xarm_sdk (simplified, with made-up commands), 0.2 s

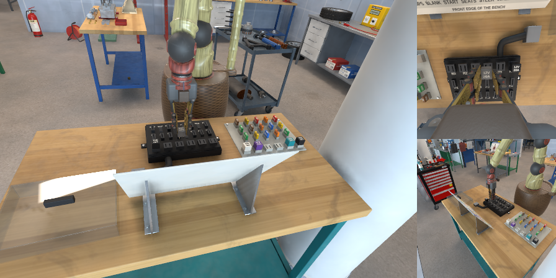R 501 -98 125, 1 1 -100, 13 -99 -1, 27. Camera 1174 -133 606, -77 16 -61, 13 99 9
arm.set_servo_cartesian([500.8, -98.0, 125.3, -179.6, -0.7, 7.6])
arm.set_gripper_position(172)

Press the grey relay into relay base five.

arm.set_servo_cartesian([503.4, -139.3, 113.7, -180.4, -0.6, 7.6])
arm.set_gripper_position(0)
